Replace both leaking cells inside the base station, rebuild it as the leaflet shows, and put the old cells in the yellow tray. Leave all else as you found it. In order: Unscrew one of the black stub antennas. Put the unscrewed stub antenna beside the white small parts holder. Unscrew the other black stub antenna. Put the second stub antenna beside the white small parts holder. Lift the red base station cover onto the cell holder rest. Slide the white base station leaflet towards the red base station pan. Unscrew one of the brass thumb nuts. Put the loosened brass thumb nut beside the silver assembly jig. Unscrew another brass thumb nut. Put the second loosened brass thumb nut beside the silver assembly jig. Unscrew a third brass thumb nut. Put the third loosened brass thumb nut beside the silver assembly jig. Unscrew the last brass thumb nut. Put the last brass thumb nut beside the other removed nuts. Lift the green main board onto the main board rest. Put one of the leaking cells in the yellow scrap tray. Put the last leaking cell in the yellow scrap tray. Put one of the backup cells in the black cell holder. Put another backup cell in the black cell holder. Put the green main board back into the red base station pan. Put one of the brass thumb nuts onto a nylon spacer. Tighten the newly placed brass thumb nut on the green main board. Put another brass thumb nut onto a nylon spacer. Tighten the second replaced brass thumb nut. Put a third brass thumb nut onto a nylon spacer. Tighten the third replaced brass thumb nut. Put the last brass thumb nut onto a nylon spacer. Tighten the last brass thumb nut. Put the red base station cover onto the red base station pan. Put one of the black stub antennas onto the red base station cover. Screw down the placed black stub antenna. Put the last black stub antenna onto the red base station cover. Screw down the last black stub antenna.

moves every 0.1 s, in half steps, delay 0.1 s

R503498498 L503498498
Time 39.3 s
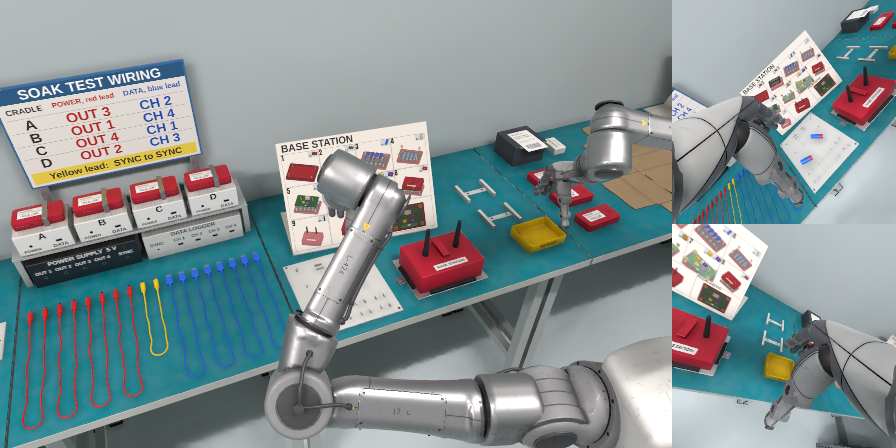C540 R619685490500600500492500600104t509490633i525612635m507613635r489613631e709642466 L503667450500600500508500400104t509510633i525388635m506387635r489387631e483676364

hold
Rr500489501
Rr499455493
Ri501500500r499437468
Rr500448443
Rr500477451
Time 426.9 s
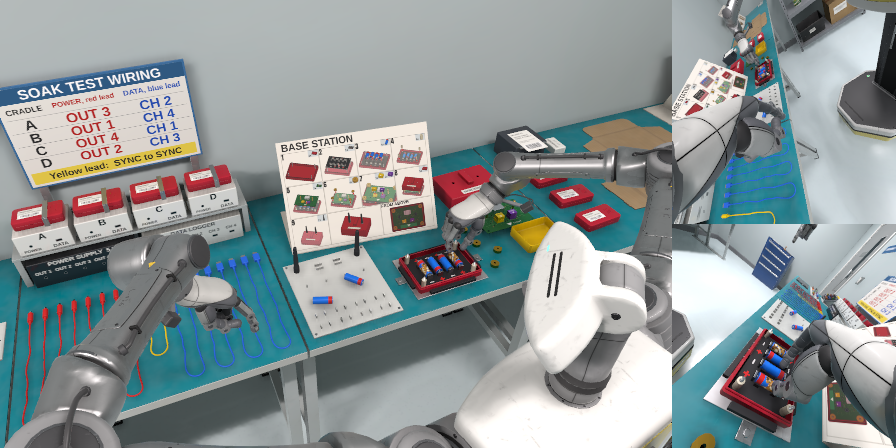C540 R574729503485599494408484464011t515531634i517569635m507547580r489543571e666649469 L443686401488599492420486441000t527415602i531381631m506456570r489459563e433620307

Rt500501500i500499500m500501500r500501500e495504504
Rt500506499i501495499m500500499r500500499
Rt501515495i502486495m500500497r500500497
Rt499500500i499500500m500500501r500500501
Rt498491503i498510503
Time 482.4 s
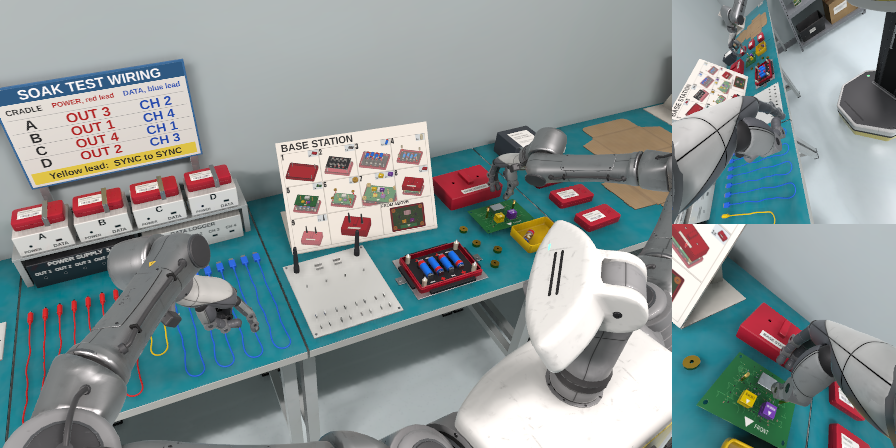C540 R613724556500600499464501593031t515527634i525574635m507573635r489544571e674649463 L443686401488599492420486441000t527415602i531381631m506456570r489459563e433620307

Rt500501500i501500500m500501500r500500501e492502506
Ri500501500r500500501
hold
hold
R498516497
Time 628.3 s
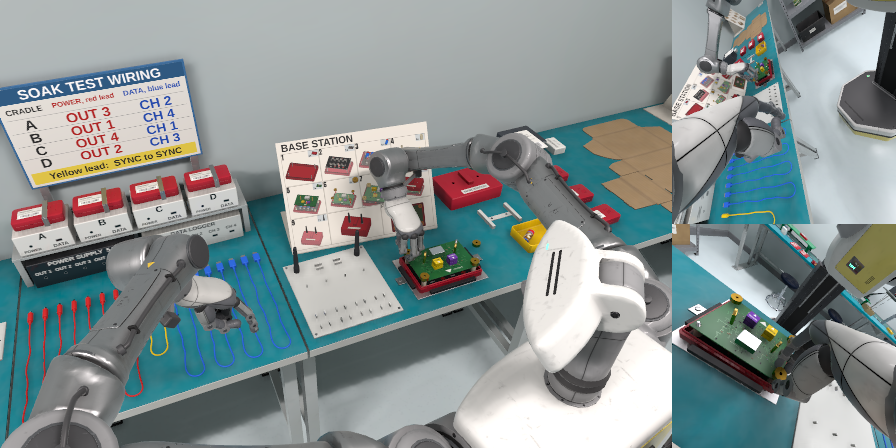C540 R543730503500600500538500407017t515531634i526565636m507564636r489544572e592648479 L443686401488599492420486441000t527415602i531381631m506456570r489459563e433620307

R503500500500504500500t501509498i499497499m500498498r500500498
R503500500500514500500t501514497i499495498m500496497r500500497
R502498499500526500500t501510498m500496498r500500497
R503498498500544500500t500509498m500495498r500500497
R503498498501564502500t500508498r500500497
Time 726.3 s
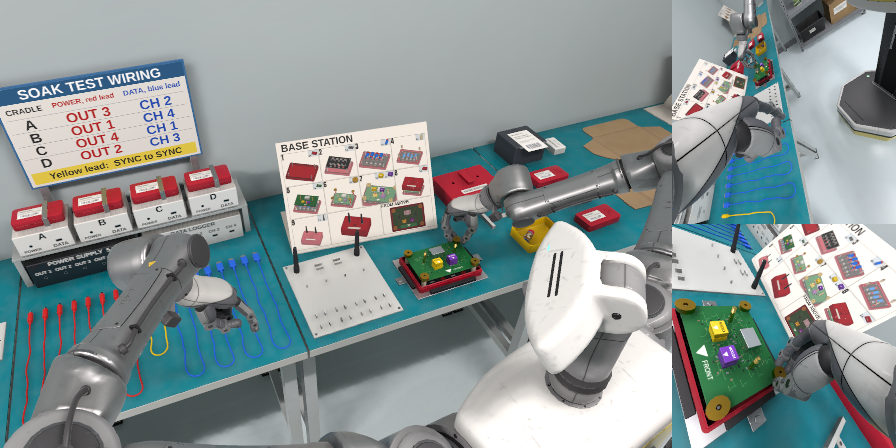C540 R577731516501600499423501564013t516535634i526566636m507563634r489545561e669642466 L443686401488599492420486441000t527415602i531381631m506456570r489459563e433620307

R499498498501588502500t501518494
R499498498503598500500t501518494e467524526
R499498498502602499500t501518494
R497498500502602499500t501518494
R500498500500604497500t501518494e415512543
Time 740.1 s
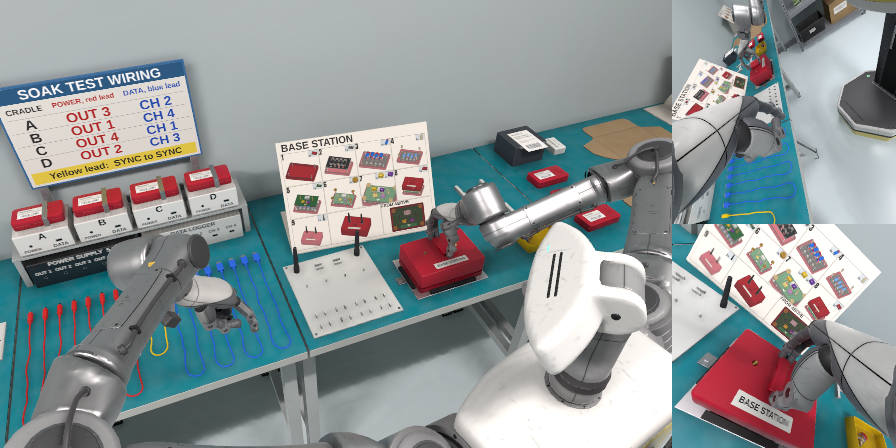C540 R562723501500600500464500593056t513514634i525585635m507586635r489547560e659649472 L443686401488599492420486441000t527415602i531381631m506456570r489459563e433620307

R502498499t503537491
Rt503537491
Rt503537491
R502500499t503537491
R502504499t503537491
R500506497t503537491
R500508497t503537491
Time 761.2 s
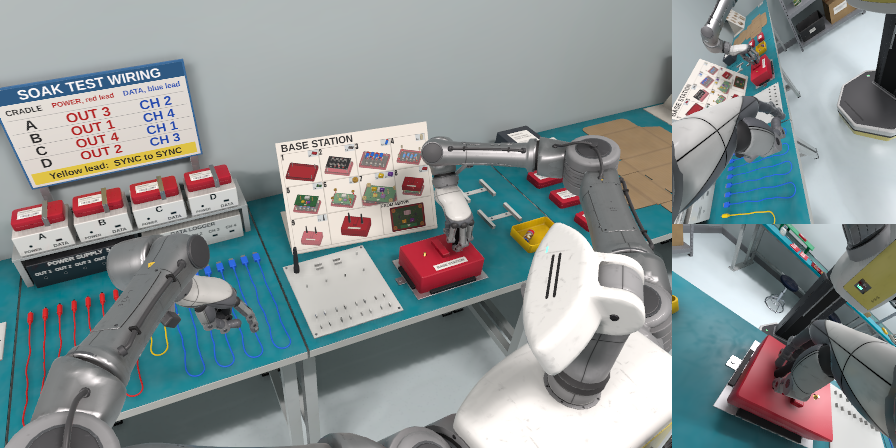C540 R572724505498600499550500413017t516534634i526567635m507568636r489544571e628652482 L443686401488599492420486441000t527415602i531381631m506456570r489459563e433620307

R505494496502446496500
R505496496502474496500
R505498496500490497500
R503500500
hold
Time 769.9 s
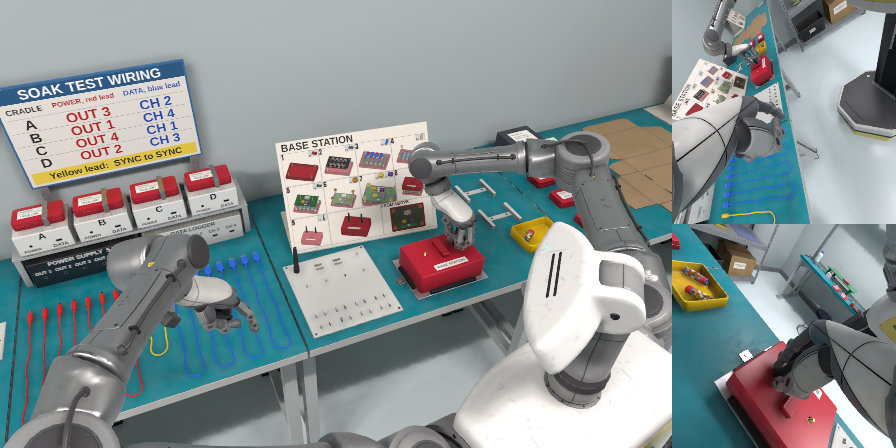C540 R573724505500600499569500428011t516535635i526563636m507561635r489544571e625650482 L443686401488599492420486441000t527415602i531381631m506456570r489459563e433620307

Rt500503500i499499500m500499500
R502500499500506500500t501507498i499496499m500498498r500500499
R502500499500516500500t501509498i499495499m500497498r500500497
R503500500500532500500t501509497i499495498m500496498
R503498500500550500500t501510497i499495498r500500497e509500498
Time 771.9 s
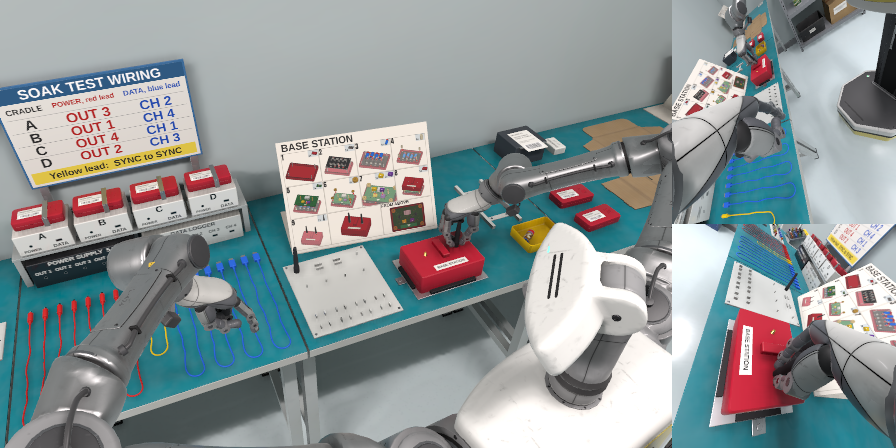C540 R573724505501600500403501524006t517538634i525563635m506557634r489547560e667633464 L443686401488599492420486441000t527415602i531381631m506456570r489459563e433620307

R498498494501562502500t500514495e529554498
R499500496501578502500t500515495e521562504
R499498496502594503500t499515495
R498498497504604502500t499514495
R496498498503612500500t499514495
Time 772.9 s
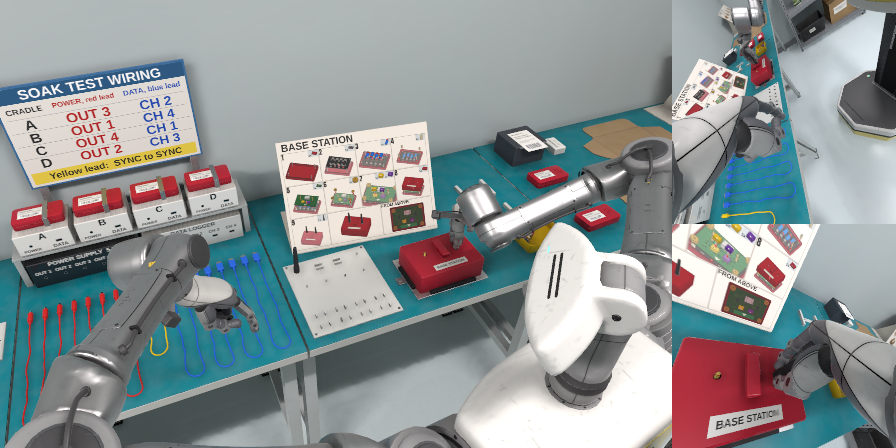C540 R573724504499600500528500596006t516538634i525562635m506558635r489547560e651648476 L443686401488599492420486441000t527415602i531381631m506456570r489459563e433620307

Rt499515495
Rt498515495m500497499
Rt498515495
Rt499512496i498494498m500498499
Rt499504498i499498499m500499499
Rt500499500i500501500m500501500
R500498500500492500500
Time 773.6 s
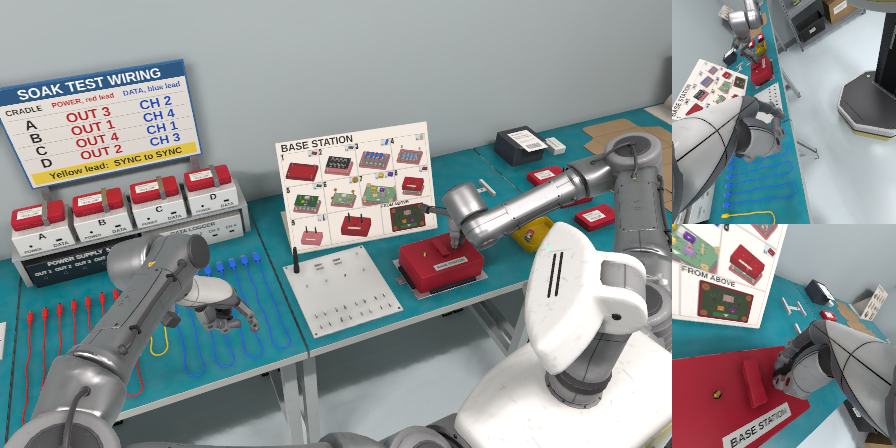C540 R573724505500600500540500592007t516537634i526562635m506559634r489547560e648648477 L443686401488599492420486441000t527415602i531381631m506456570r489459563e433620307

R500498500500480500500i500501500m500501500
R502498499500446500500t500500499i500501500m500501500e544492481
R502498499500410500500t500498500i500503500m500503500
R500498497500390500500t500497500i500503500m500505500
R503498498501386502500
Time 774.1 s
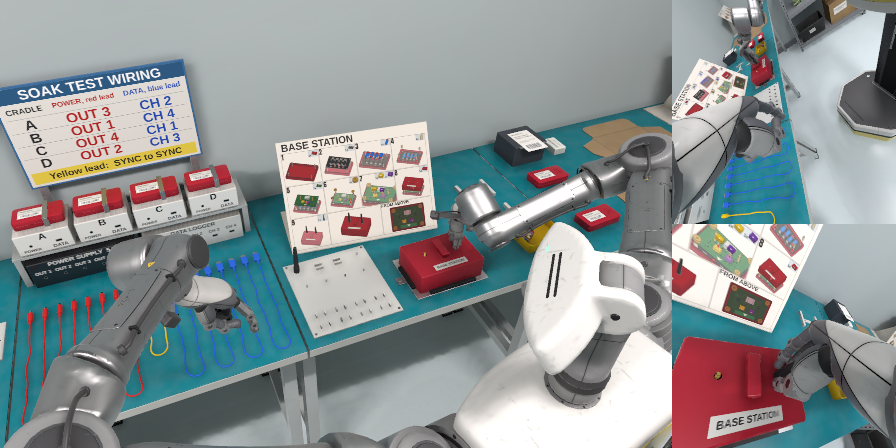C540 R573724505501600500495500600012t516535634i526565635m506561635r489547560e662646471 L443686401488599492420486441000t527415602i531381631m506456570r489459563e433620307

R503498498500386503500t500499500e570476453
R503498498500388503500t500501500i500501500m500503500r500498504
R502496499500404503500r500499505
R501496502500422503500i500501500r500499506e495466494
R501496502500434503500m501501501r500499506
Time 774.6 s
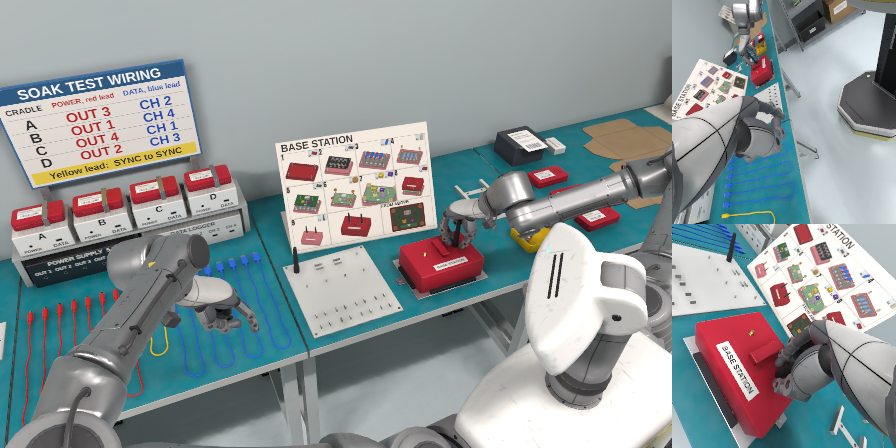C540 R573724504501600500420501560017t516534634i526567635m506566635r489545563e672642463 L443686401488599492420486441000t527415602i531381631m506456570r489459563e433620307

R501496502500438503500
R503496500498440501500r500498504e473486514
R499496498500440500500e478516520
R498496497499438498500e483540523
R500498497499426498500
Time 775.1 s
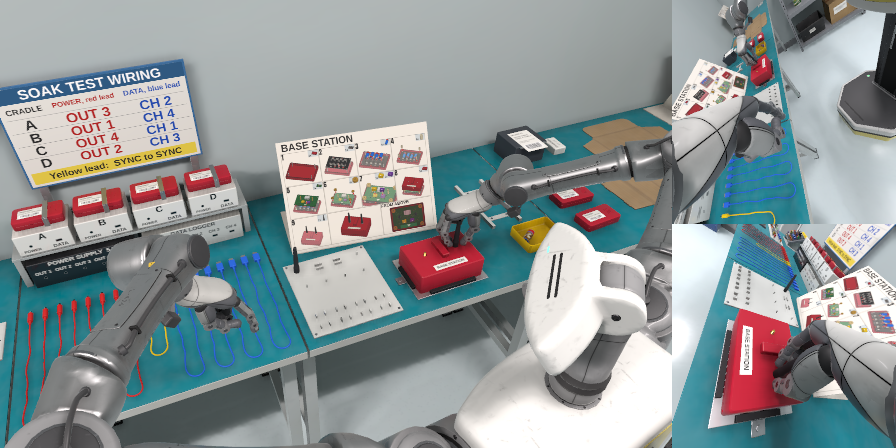C540 R573724505500600502400500502017t516534634i526567635m507567636r489543571e667639466 L443686401488599492420486441000t527415602i531381631m506456570r489459563e433620307

R499498496497406500500
R498498494497390500500
R499498496496386498500
R500498497498384497500e396536548
R500498497498384497500
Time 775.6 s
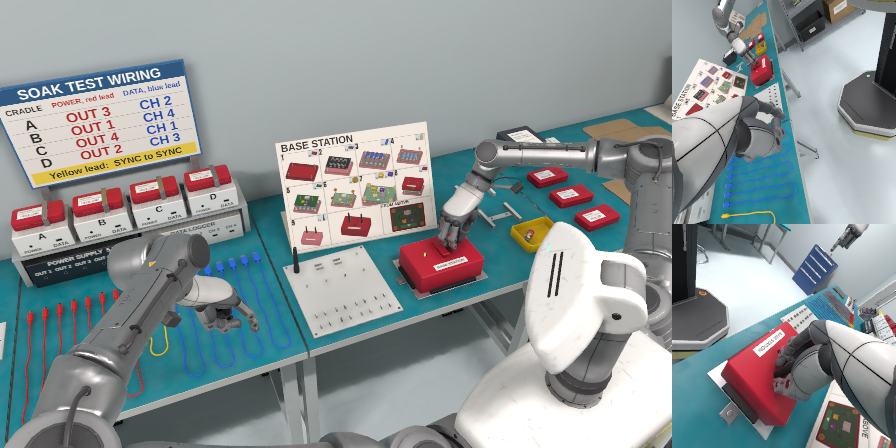C540 R573724505499600501428500431017t516534634i526567635m507567636r489543571e655648474 L443686401488599492420486441000t527415602i531381631m506456570r489459563e433620307

R499498496499384496500e396526532
R499498496499386496500e400512524
R500498497500386497500
R502498499502386496500e423496512
R502498499502400496500e436482506
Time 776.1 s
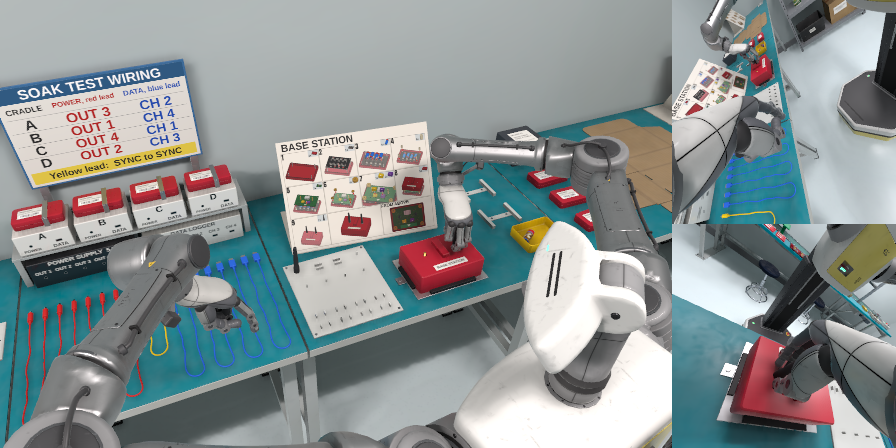C540 R573724505498600499532500405017t516534634i526567635m507567636r489543571e630652482 L443686401488599492420486441000t527415602i531381631m506456570r489459563e433620307

R500498497502430496500
R500498497502460496500
hold
hold
hold
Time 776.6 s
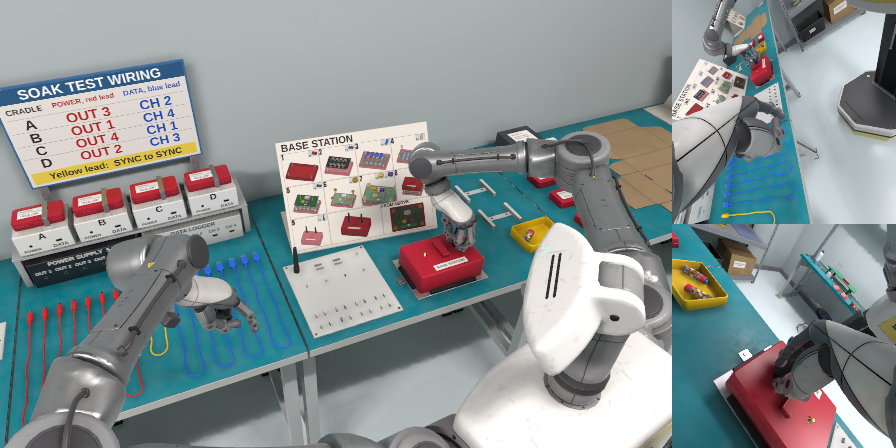C540 R572724505500600500570500429017t516534634i526567635m507567636r489543571e625650482 L443686401488599492420486441000t527415602i531381631m506456570r489459563e433620307

hold
R504500499t500503500i500497500m500496500
Rt501504500i500496500m500494500
R504500499t501504500i500495500
Rt500499500i500495500m500494500
Ri500495500m500499499
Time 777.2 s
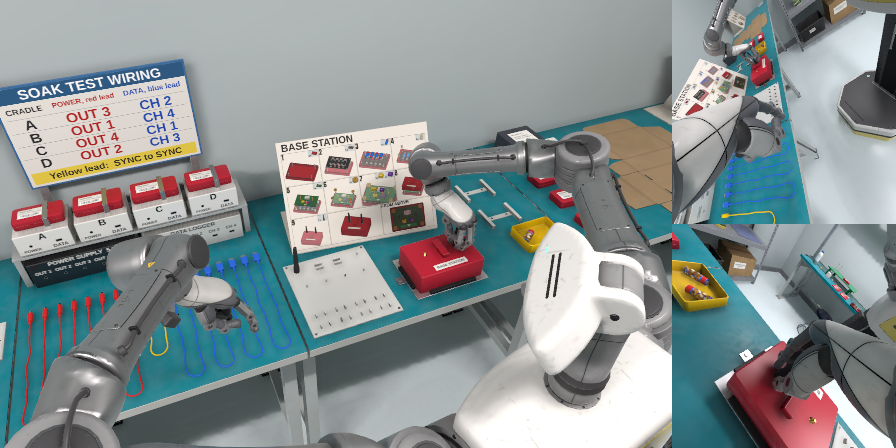C540 R573724505500600500570500429010t516535635i526562635m507562636r489543571e625650482 L443686401488599492420486441000t527415602i531381631m506456570r489459563e433620307

R503500498500502500500i500495500
Rt500504499i499499499m500497498
R502498499500504500500t501511497i499498498m500494498r500501498
R502498499500512500500r500500497
R502498499500524500500t501511497i499496499m499494498r500500497
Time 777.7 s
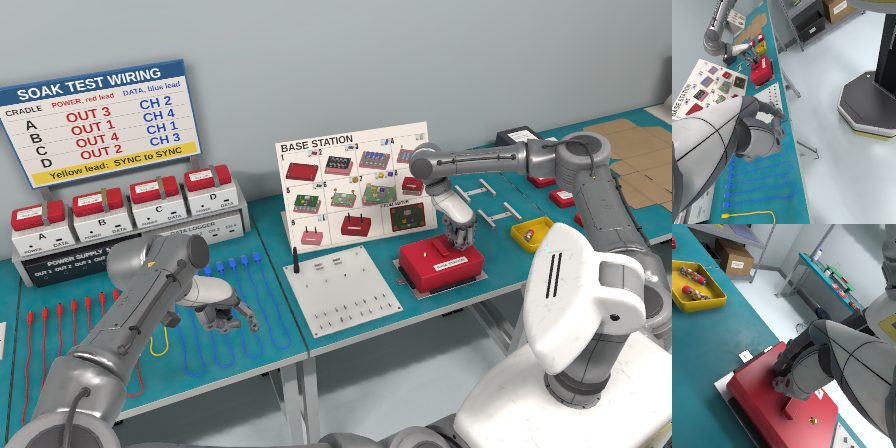C540 R573724505500600500568500427009t516536634i525560635m507561635r489544570e625650482 L443686401488599492420486441000t527415602i531381631m506456570r489459563e433620307

R503498500500546500500t501511497r500500497e504498499
R503498500500566500500t501511497m499493498r500500497
R503498500501588502500t501512497r500500497
R503498498501604502500t501513496i499494498m500493497r500501497e552494492
R504498499500614503500t501514495i499493497m500493496r500501497
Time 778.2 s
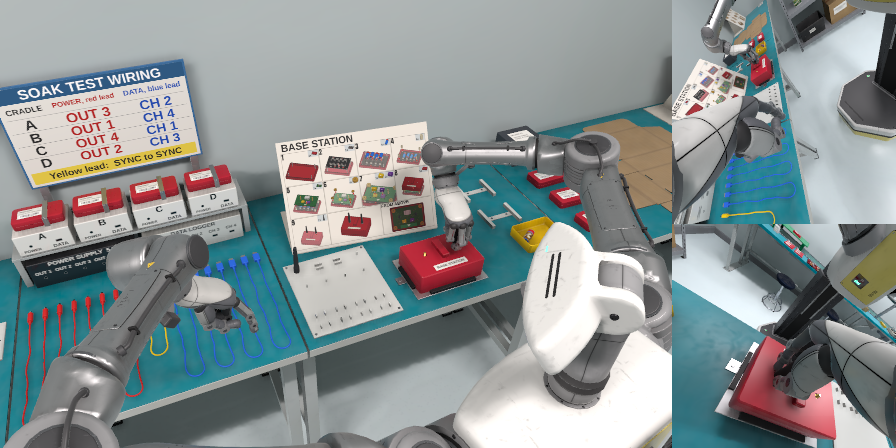C540 R573724505501600500509500400006t516537634i525560635m507560636r489544564e633649481 L443686401488599492420486441000t527415602i531381631m506456570r489459563e433620307

R504498499500616503500t501514495m500492496r500501497
R504498499500616503500t501514495e589478471
R504498499500616503500t500514496r500501498
R504498499501616502500t500514496
R504498499501614502500t500514496r500502499e580464456
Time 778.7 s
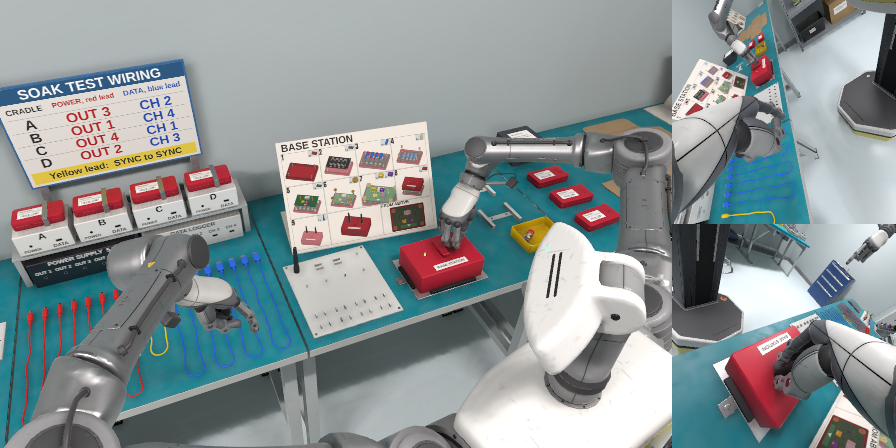C540 R573724505501600500419501442006t516538634i526560635m507561636r489545561e656643473 L443686401488599492420486441000t527415602i531381631m506456570r489459563e433620307

R504498499501600502500t500513495
R504498499501586502500t500513495
R504498499501576502500t500513496e525460473
R503498498502568503500t500513496
R502498496502562503500t500512496
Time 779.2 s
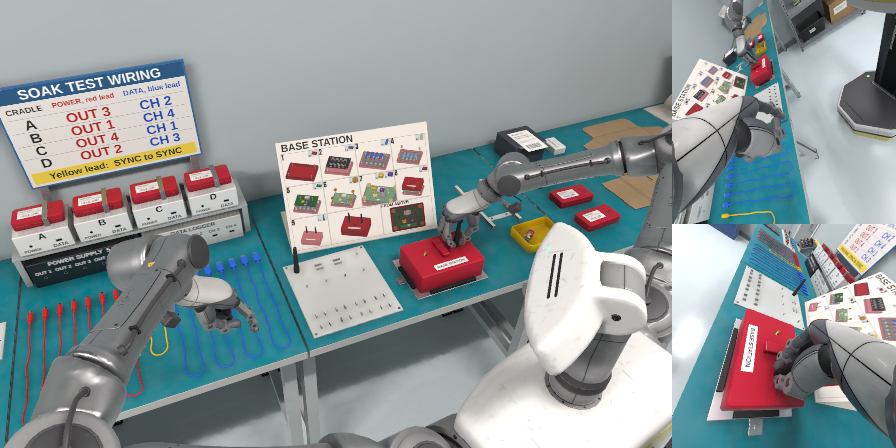C540 R573724505501600500401501515006t517539634i527560635m507560636r489547560e666633464 L443686401488599492420486441000t527415602i531381631m506456570r489459563e433620307

R501498494501558502500t500512496i497492497e527518489
R501498494501558502500t500512496e529544495
R502498496501572502500t500513496e526562500
R500498497501590502500t500513496
R500498497501602502500t500513496
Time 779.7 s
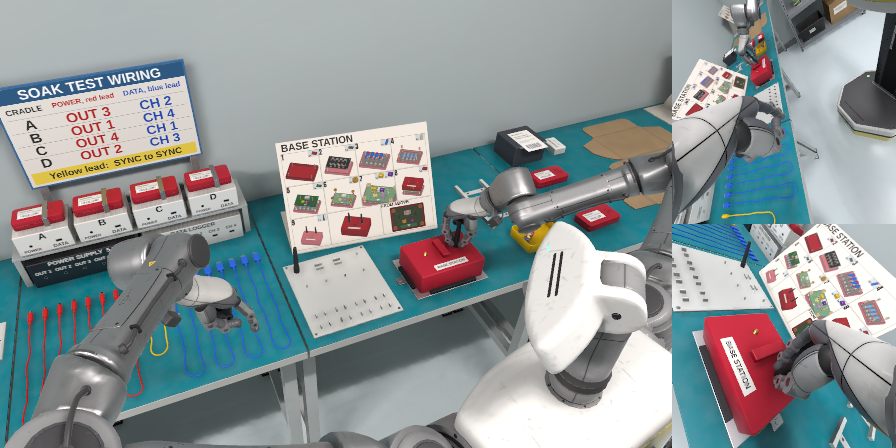C540 R573724505501600499429501570006t517538634i526561635m507560636r489547560e672643463 L443686401488599492420486441000t527415602i531381631m506456570r489459563e433620307

R499498498503610500500t500513496
R499498498503614500500t500513495
R499498498502616499500t500513495
R499496498502602499500t500514495e410512547
R500496497500578497500t500514496m499493497
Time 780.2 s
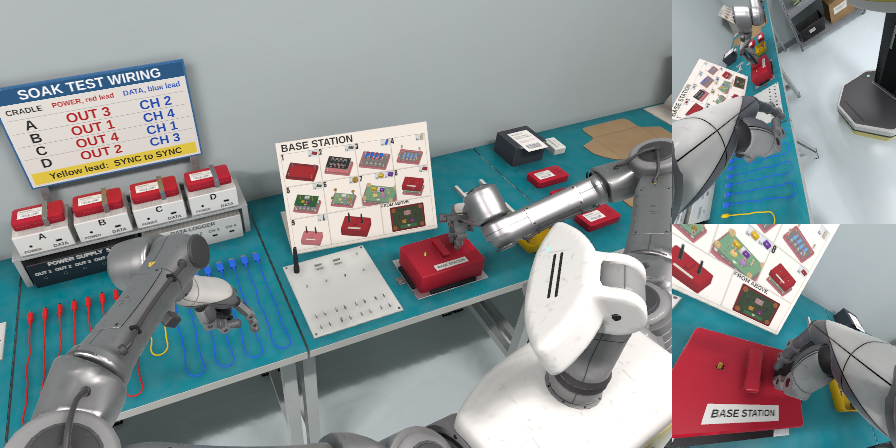C540 R573724505499600500519500598006t516537634i525560635m507560635r489547560e655649474 L443686401488599492420486441000t527415602i531381631m506456570r489459563e433620307

R500496497500550497500t500514496
Rt500514496
Rt499514496
Rt499509497i499495498m500495498
Rt499509497m500496498
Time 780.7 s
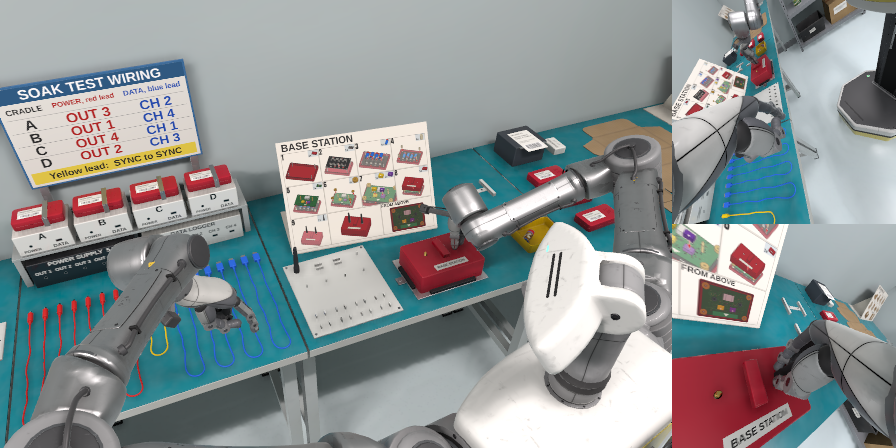C540 R573724505500600500540500592006t516538634i525560635m507560636r489547560e649650477 L443686401488599492420486441000t527415602i531381631m506456570r489459563e433620307

Rt499504499i500498499m500498499
Rt500501500i499500500m500499500
R502496499500494500500t500499500i499500500m500500499
R502498499500486500500i500501500m500501500
R502498499500458500500t500499500
R502498499501422502500t500499500i500501500m500502500e568490470
R502498499501396502500t499497500i500504500m500504500
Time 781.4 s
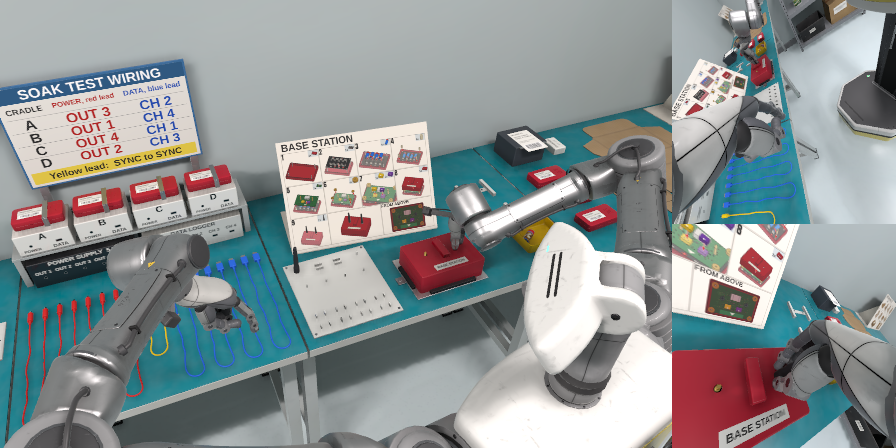C540 R573724505501600500519500598010t516535634i526562635m507562636r489547560e656649474 L443686401488599492420486441000t527415602i531381631m506456570r489459563e433620307

R503498498500386503500t500497499m500504499
R503498498500386503500r500499501
R504498499500388503500t500501500i500502500m500503500r500498505e551476461
R503498500500398503500r500497507
R503496500498416504500m500501500r500498507e501464489
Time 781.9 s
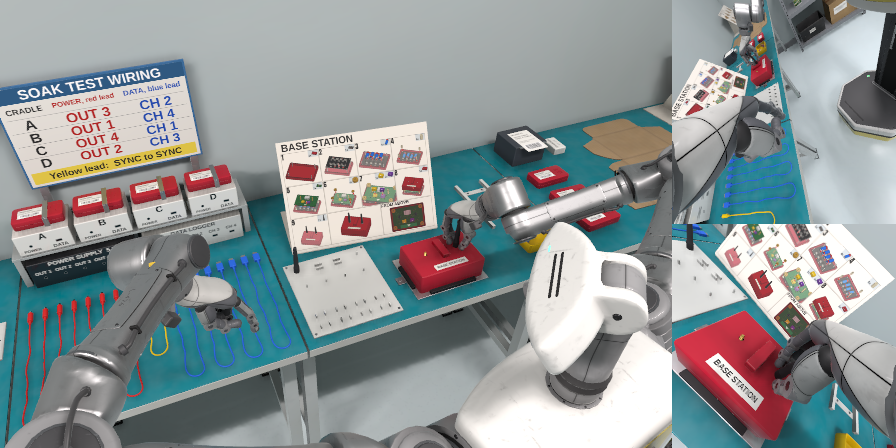C540 R573724505502600500428501570017t516533634i526566635m507567635r489545564e672643463 L443686401488599492420486441000t527415602i531381631m506456570r489459563e433620307

R500496500500430503500
R501496502500436503500r500500503
R501498502498438501500
R500496500500438500500e476508518
R499496496500436500500r500500501e482534522
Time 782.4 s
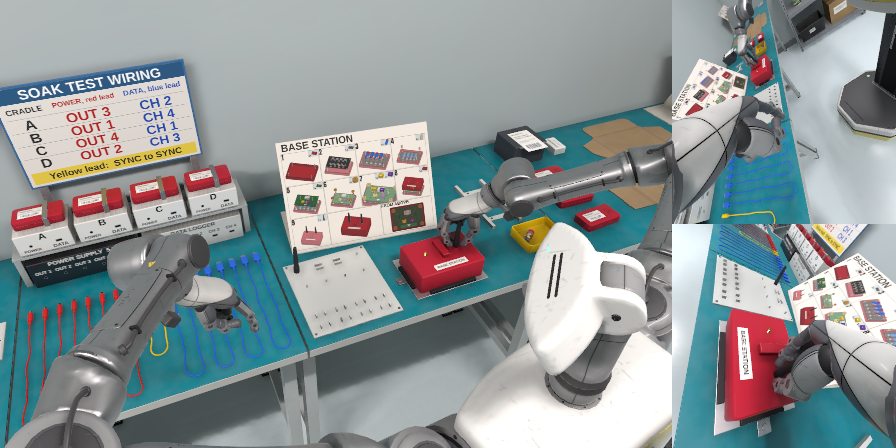C540 R573724505500600501401500515017t516534634i526567635m507567635r489544570e668638465 L443686401488599492420486441000t527415602i531381631m506456570r489459563e433620307

R502498496499428498500e476552528
R500498497497408500500
R499498498497392500500e427548549
R498498497497384500500
R498498497498384497500e394534549
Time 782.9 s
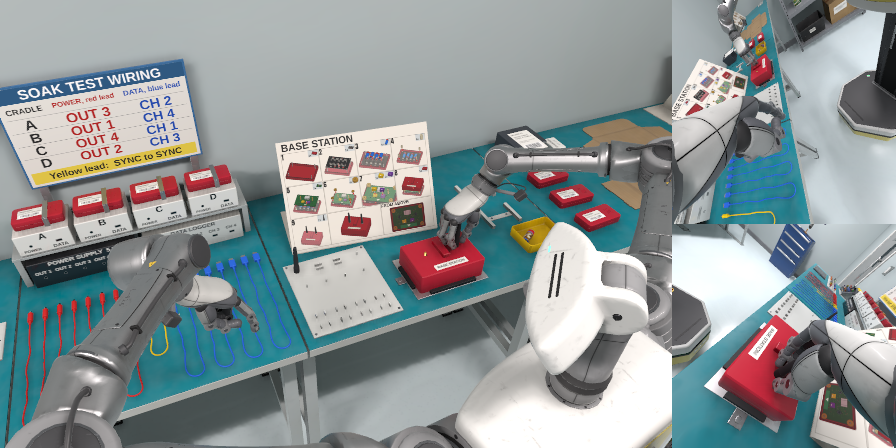C540 R573724505498600502420500440016t516534634i526567635m507567635r489544571e656649474 L443686401488599492420486441000t527415602i531381631m506456570r489459563e433620307

R499500496498386497500
R499498496499386496500e395522534
R502498496499386496500e397510527
R500498497501384494500
R500498497502384496500e420500514
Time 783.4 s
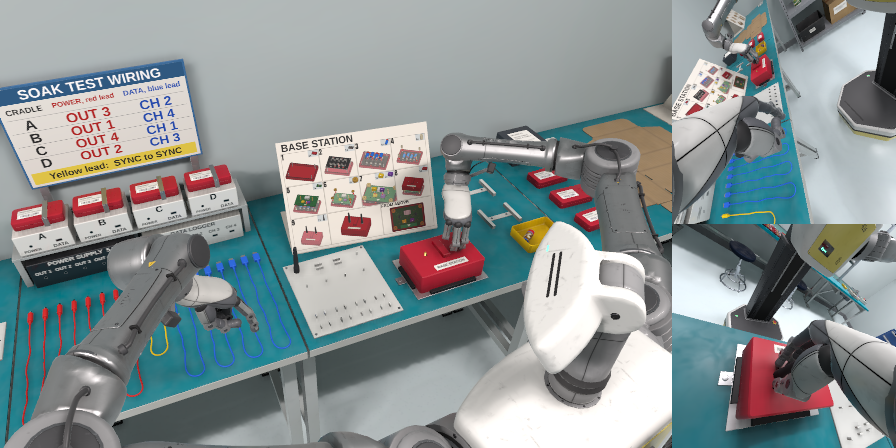C540 R573724505498600499510500400017t516534634i526567635m507567635r489544571e633654481 L443686401488599492420486441000t527415602i531381631m506456570r489459563e433620307

R500498497502398496500e439486507
R502498499502428496500e458480502
R502498499502458496500e468486502
R503498500500482497500
hold
